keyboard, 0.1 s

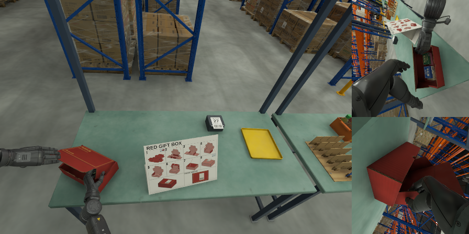R -312 895 434, 35 29 89, -93 0 37, 0, tips 18 43 122, 23 55 124, 4 55 124, -12 58 120, -26 58 109. L -518 722 389, -20 86 46, -97 -10 -22, 96, tips 15 12 123, 21 -106 124, 4 -106 125, -12 -107 122, -27 -104 103. Base. Camera 1014, 7 71 70, 100 -9 0

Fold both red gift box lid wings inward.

L> d15 f4 w10 k2 q3 j1
